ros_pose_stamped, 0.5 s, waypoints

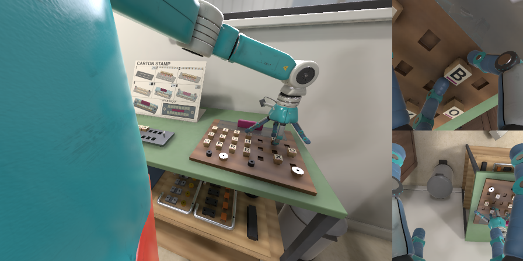R 450 -108 410, -1 0 -100, 0 100 0, 126, tips 0 -73 123, 72 0 123, 0 72 123, -72 0 123. L 560 276 33, 0 0 -100, 79 62 0, 34, tips 0 24 124, 95 0 109, 0 -23 123, -95 0 110. Base. Head 60 30. Camera 122 78 292, 43 75 -50, 87 -50 0
right_pose: {position: {x: 0.4502, y: -0.1078, z: 0.4097}, orientation: {x: 0.000, y: -1.000, z: -0.001, w: 0.003}}
right_gripper: {position: 0.1261}
right_thumb: {thumb_x: 0.0000, thumb_y: -0.0726, thumb_z: 0.1232}
right_index: {index_x: 0.0724, index_y: 0.0000, index_z: 0.1233}
right_middle: {middle_x: 0.0000, middle_y: 0.0724, middle_z: 0.1233}
right_ring: {ring_x: -0.0724, ring_y: 0.0000, ring_z: 0.1233}
left_pose: {position: {x: 0.5602, y: 0.2758, z: 0.0326}, orientation: {x: 0.438, y: 0.899, z: 0.000, w: 0.001}}
left_gripper: {position: 0.0337}
left_thumb: {thumb_x: 0.0000, thumb_y: 0.0236, thumb_z: 0.1236}
left_index: {index_x: 0.0952, index_y: 0.0000, index_z: 0.1095}
left_middle: {middle_x: 0.0000, middle_y: -0.0235, middle_z: 0.1234}
left_ring: {ring_x: -0.0949, ring_y: 0.0000, ring_z: 0.1098}
base: {forward: 0.0000, left: 0.0000, turn_left: 0.000}
head: {pan: 1.046, tilt: 0.524}

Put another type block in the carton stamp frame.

right_pose: {position: {x: 0.4500, y: -0.1087, z: 0.4098}, orientation: {x: 0.000, y: -1.000, z: 0.000, w: 0.001}}
left_pose: {position: {x: 0.5603, y: 0.2760, z: 0.0329}, orientation: {x: 0.437, y: 0.899, z: 0.000, w: 0.001}}
left_gripper: {position: 0.0204}
left_thumb: {thumb_x: 0.0000, thumb_y: 0.0166, thumb_z: 0.1226}
left_index: {index_x: 0.0982, index_y: 0.0000, index_z: 0.1065}
left_middle: {middle_x: 0.0000, middle_y: -0.0168, middle_z: 0.1226}
left_ring: {ring_x: -0.0979, ring_y: 0.0000, ring_z: 0.1068}
base: {forward: 0.0000, left: 0.0001, turn_left: -0.001}
head: {pan: 1.041, tilt: 0.523}
